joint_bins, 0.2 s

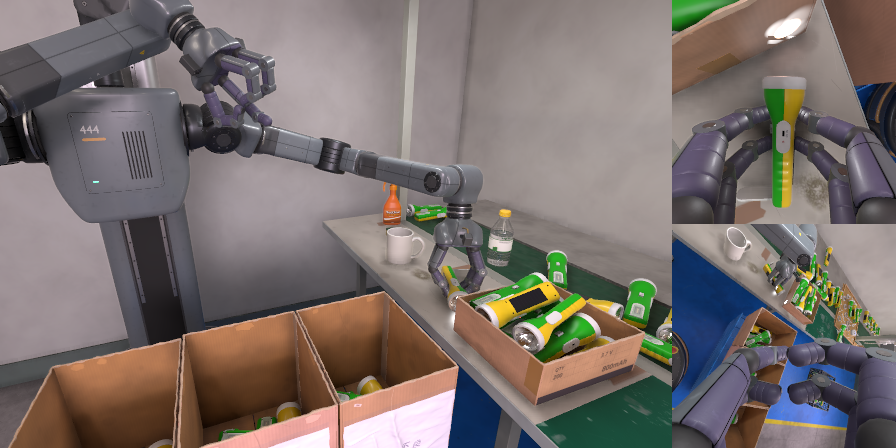R joints 91 4 -62 122 70 -91 83, 397 278 448, 35 57 -75, 74 32 59, 0, tips 0 0 176, 22 13 130, -22 14 130, -22 -13 130. L joints -30 70 31 92 79 -82 51, 489 702 31, 16 -9 -98, -51 -86 0, 29, tips 23 23 175, 22 -25 175, -22 -21 175, -22 20 176. Torso joints 459. Camera 1068 118 481, -86 39 -34, 41 91 -1

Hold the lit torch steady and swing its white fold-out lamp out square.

128 128 128 128 128 128 128 0 128 128 128 128 128 128 128 128 128 128 128 128 128 128 129 128 128 127 128 50 128 139 131 128 113 133 128 114 132 128 142 133 128
